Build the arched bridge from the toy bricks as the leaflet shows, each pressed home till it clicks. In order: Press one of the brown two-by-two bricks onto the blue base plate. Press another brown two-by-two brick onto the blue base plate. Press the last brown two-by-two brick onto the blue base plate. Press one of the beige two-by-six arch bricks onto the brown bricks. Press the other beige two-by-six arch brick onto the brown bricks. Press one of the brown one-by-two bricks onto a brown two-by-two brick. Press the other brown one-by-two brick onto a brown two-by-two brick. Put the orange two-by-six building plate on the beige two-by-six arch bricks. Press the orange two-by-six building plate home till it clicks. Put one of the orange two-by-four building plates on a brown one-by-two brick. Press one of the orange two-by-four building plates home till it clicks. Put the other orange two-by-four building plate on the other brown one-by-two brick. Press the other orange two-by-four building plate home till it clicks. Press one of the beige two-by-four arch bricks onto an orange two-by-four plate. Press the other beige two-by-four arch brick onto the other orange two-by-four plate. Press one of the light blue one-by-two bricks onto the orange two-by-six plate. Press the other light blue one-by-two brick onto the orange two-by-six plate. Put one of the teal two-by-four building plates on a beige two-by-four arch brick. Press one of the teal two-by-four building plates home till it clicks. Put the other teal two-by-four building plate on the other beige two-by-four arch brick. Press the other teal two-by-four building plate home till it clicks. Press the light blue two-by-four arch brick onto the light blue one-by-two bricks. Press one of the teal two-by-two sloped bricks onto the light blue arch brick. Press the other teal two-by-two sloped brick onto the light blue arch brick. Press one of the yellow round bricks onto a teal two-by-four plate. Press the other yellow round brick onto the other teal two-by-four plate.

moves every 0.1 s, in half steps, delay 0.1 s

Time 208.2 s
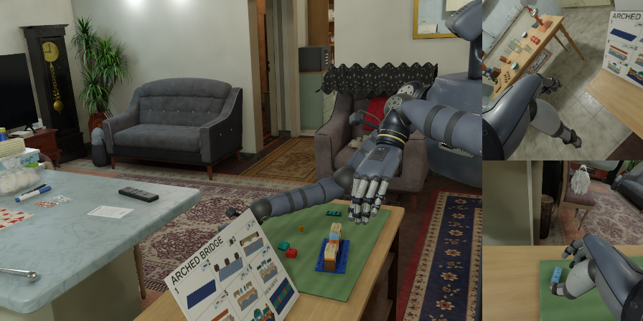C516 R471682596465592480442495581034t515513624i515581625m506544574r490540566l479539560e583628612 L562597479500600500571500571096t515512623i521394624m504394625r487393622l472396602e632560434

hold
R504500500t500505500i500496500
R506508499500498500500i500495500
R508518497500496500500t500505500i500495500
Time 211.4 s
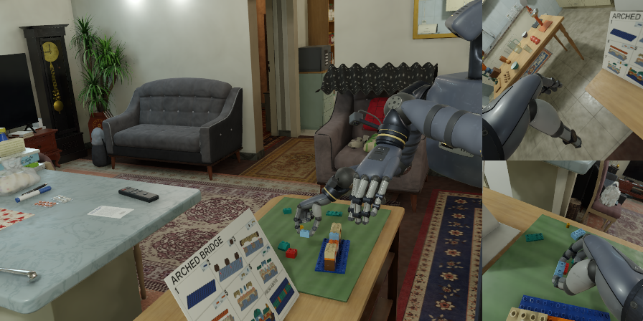C516 R546667599479591465409495541015t515526624i515566625m507545563r490543555l478542550e643631660 L562597479500600500571500571096t515512623i521394624m504394625r487393622l472396602e632560434

R577524497500486500500
R555530498500490500500
R534530500500492500500e500498502
R516520500e484504500
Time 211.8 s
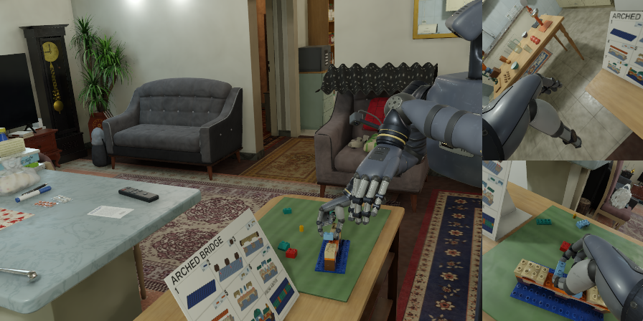C516 R562670598482591463405494531015t515526624i515566625m507545563r490543555l478542550e657624664 L562597479500600500571500571096t515512623i521394624m504394625r487393622l472396602e632560434

R506510501e478510497
R504504500498500500500
hold
hold
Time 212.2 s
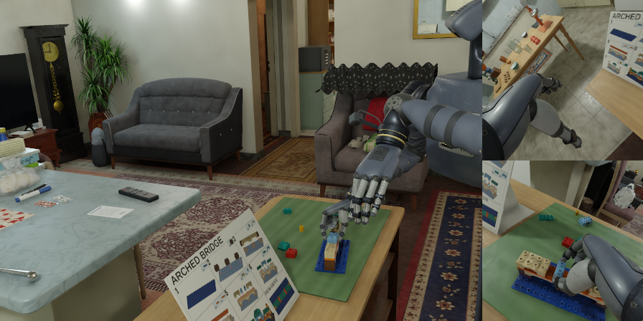C516 R564673598483591463405494529015t515526624i515566625m507545563r490543555l478542550e659623665 L562597479500600500571500571096t515512623i521394624m504394625r487393622l472396602e632560434

R502502502502502500500
R502506500504502498500
R502508500504502498500
R502510500
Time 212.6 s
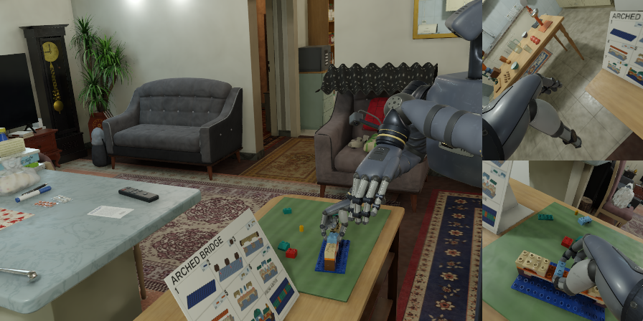C516 R564673598484592464405495530015t515526624i515566625m507545563r490543555l478542550e658624664 L562597479500600500571500571096t515512623i521394624m504394625r487393622l472396602e632560434

R502510500
R504510502
R504514502
R504520502
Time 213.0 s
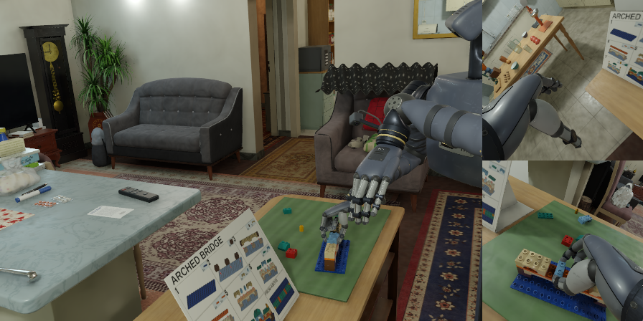C516 R564675598483592465405494530015t515526624i515566625m507545563r490543555l478542550e658625663 L562597479500600500571500571096t515512623i521394624m504394625r487393622l472396602e632560434

R504522502
hold
hold
hold
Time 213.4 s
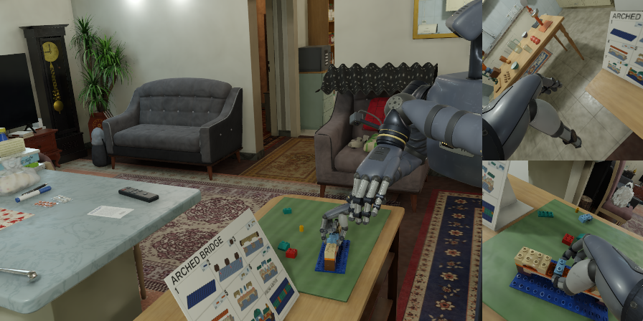C516 R564677598483592465405494530015t516526624i515566625m507545563r490543555l478542550e659625663 L562597479500600500571500571096t515512623i521394624m504394625r487393622l472396602e632560434

R502504502t501519495i502481494
R502502500t500509498i501491498
R502502500t500499500i501500500
R502500500498500500500t500498500i501502500
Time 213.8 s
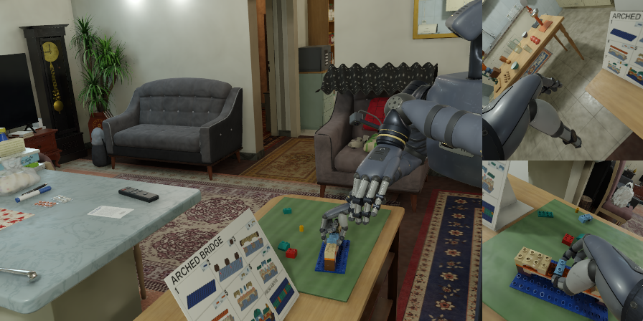C516 R564676598484592465405495530015t516525624i515566625m507545563r490543555l478542550e659625663 L562597479500600500571500571096t515512623i521394624m504394625r487393622l472396602e632560434

R502496500t500497500i500503500
R502490502t500497500i500504500
Rt500496500i500505500m500499504r500499502l500500502
Rt499497500i500504500m500500506r500498506l500499503
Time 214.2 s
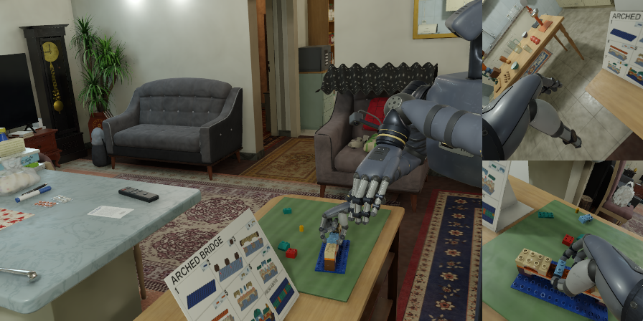C516 R564675598484592464405495530020t516522624i515570625m507545563r490543555l478542550e658625663 L562597479500600500571500571096t515512623i521394624m504394625r487393622l472396602e632560434

R504502500m500500506r500498504l501498506
Rm500500506r500497504l500499503
Rm500499505r500498504l501498503
Rl501498503
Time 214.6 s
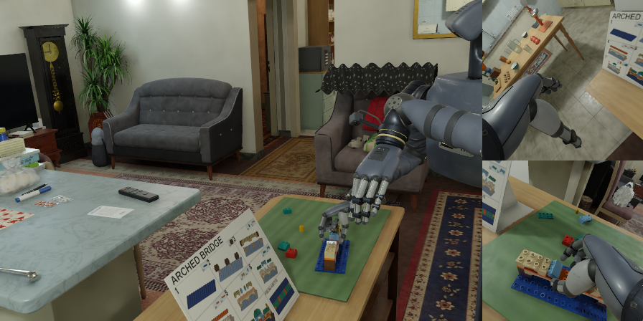C516 R564675598484592464405495530025t515519624i515574625m507544570r490541561l478540555e658625663 L562597479500600500571500571096t515512623i521394624m504394625r487393622l472396602e632560434

Rl501499503
Rr500500502
Rm500500501
Rl500500501
Rr500501501
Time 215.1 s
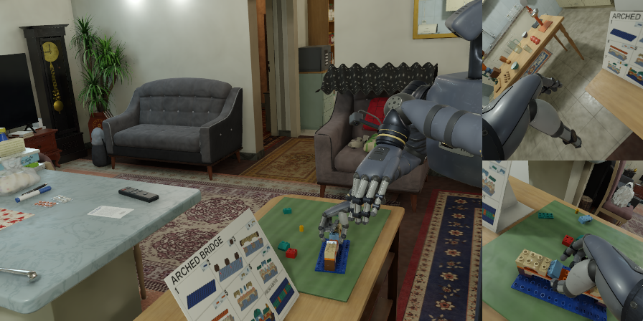C516 R564675598484592464405495530024t515519624i515574625m507543574r490540565l479539559e659625663 L562597479500600500571500571096t515512623i521394624m504394625r487393622l472396602e632560434

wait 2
Rt500505500i500495500
hold
Rt500505500i500495500
Rt500504500i500495500
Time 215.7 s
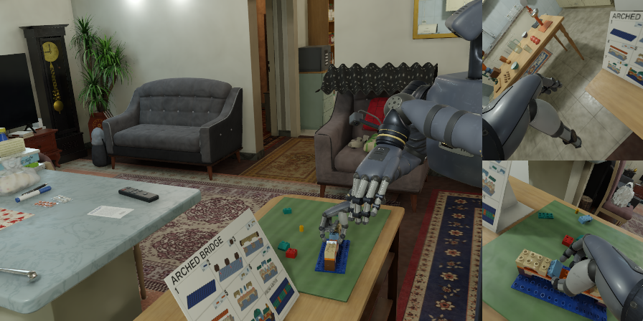C516 R564675598484592464405495530018t515523624i515570626m507543574r490540566l479539559e659625663 L562597479500600500571500571096t515512623i521394624m504394625r487393622l472396602e632560434

Rt500504500i500495500
Rt500503499i500497499
Rt500511497i501489497m500500498r500500498l500501499
Rt501518495i502482494m500500497r500500497l501500497
Rt502521494i503480493m500500497
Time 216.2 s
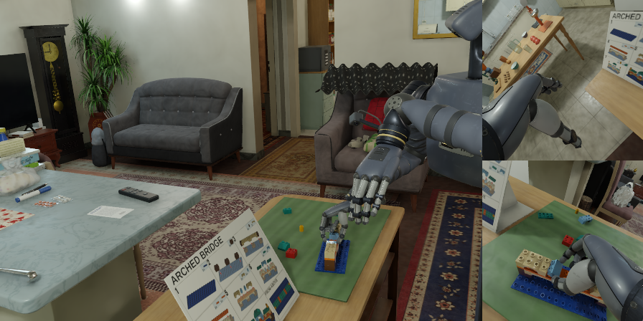C516 R564675598484592464405495530015t515525624i515568625m507543574r490540565l479539559e659625663 L562597479500600500571500571096t515512623i521394624m504394625r487393622l472396602e632560434

Rt502521494i503479493m500500497r500500497l501501497
R504504500m500500497r500500497l501500497
Rm500500497l500500498
Rm500500497r500500497l500500498
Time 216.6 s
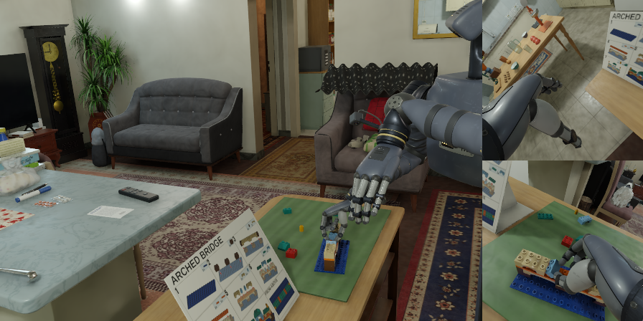C516 R564674598483592464405495530005t515532623i516562624m507544570r490540562l479540555e659625663 L562597479500600500571500571096t515512623i521394624m504394625r487393622l472396602e632560434

R502504500m500500497l500500498
R502498500m500500497r500501497l500501498
R502494498500510500500
R503494494500526500500t502508498i502491498m500500497l500501499e498546445
